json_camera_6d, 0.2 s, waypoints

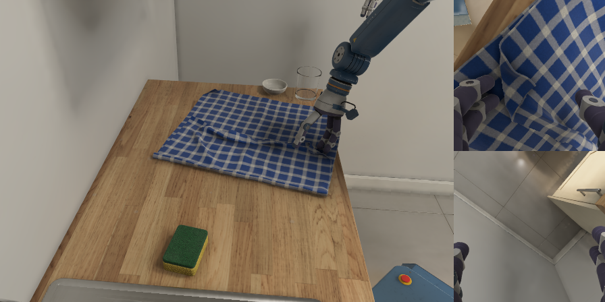R 525 -484 1365, -6 84 55, -79 30 -54, 126, tips 0 -75 146, 12 74 147, -12 74 147. L 231 -20 1054, -32 88 35, -81 -6 -58, 86, tips 0 60 148, 12 -46 151, -12 -41 151. Camera 646, 2 -80 -60
{"right": {"position": [0.525, -0.484, 1.365], "rotation": [0.615, 0.463, -0.638, -0.786, 0.295, -0.543], "gripper": 0.126, "thumb": [0.000, -0.075, 0.146], "index": [0.012, 0.074, 0.147], "middle": [-0.012, 0.074, 0.147]}, "left": {"position": [0.231, -0.020, 1.054], "rotation": [0.490, 0.468, -0.735, -0.812, -0.062, -0.581], "gripper": 0.086, "thumb": [0.000, 0.060, 0.148], "index": [0.012, -0.046, 0.151], "middle": [-0.012, -0.041, 0.151]}}

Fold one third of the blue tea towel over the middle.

{"right": {"position": [0.526, -0.483, 1.365], "rotation": [0.615, 0.464, -0.637, -0.786, 0.295, -0.544], "gripper": 0.126, "thumb": [0.000, -0.075, 0.146], "index": [0.012, 0.074, 0.147], "middle": [-0.012, 0.074, 0.147]}, "left": {"position": [0.231, -0.014, 1.058], "rotation": [0.492, 0.462, -0.738, -0.812, -0.063, -0.580], "gripper": 0.126, "thumb": [0.000, 0.069, 0.146], "index": [0.012, -0.079, 0.142], "middle": [-0.012, -0.082, 0.141]}}
